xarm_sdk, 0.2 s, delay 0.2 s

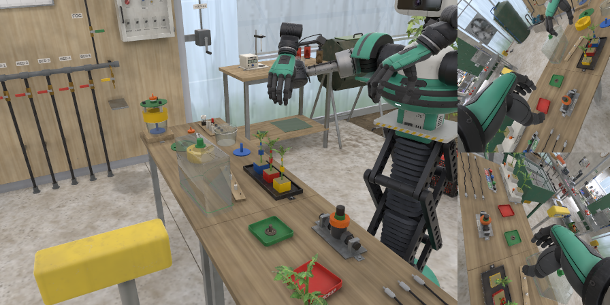R 508 -200 392, 0 -1 -100, 87 48 -1, 58, tips 15 10 125, 21 82 126, 4 83 125, -12 84 122, -27 85 109. L 497 143 458, 7 -1 -100, -64 76 -6, 58, tips 15 -10 124, 21 -83 126, 4 -83 126, -12 -84 122, -28 -85 109. Base. Camera 1377 600 743, -56 -72 -42, -78 63 -5
right.set_servo_cartesian([507.6, -200.2, 392.4, -179.6, 0.6, 119.0])
right.set_gripper_position(511)
right.move_thumb(15.0, 10.2, 125.0)
right.move_index(21.1, 82.4, 125.6)
right.move_middle(4.2, 83.4, 125.3)
right.move_ring(-12.3, 84.1, 121.9)
right.move_little(-27.2, 85.1, 109.0)
left.set_servo_cartesian([496.8, 143.3, 458.2, -176.6, 2.7, -139.8])
left.set_gripper_position(510)
left.move_thumb(15.0, -10.5, 124.5)
left.move_index(21.2, -82.9, 125.6)
left.move_middle(4.0, -83.3, 125.7)
left.move_ring(-12.4, -83.8, 122.0)
left.move_little(-27.7, -85.5, 109.2)
base.move(0.0, 0.0, 0.0)

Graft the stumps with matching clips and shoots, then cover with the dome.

right.set_servo_cartesian([512.8, -208.5, 389.0, -179.7, 0.4, 118.2])
right.set_gripper_position(482)
right.move_thumb(15.1, 11.8, 125.0)
right.move_index(21.1, 80.4, 125.6)
right.move_middle(4.3, 80.4, 125.3)
right.move_ring(-12.3, 81.1, 121.9)
right.move_little(-27.2, 83.1, 109.0)
left.set_servo_cartesian([495.9, 141.0, 458.9, -176.7, 2.8, -139.9])
left.set_gripper_position(509)
left.move_thumb(14.7, -10.1, 124.7)
left.move_index(21.2, -83.1, 125.6)
left.move_middle(3.9, -83.4, 125.7)
left.move_ring(-12.5, -84.0, 122.0)
left.move_little(-27.7, -86.1, 109.1)
base.move(-0.1, -0.3, 0.0)
